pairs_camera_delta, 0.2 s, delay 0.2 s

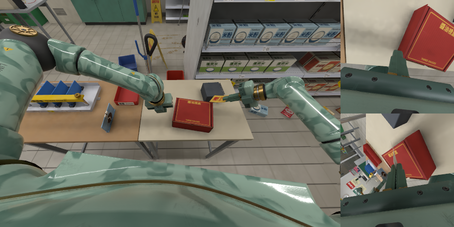R 278 -72 566, -66 10 74, 55 73 40, 0. L -29 -19 571, 18 33 93, 98 -10 -16, 0. Base. Camera 1449, 0 -51 -86

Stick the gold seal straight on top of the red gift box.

R: position x=-62 y=-10 z=+3 rotation rx=+2.6 ry=+8.0 rz=+15.0 grip=-1 | L: position x=+28 y=-5 z=+21 rotation rx=-8.6 ry=-0.2 rz=-15.1 | base forward=+0 left=+0 turn_left=+0.0
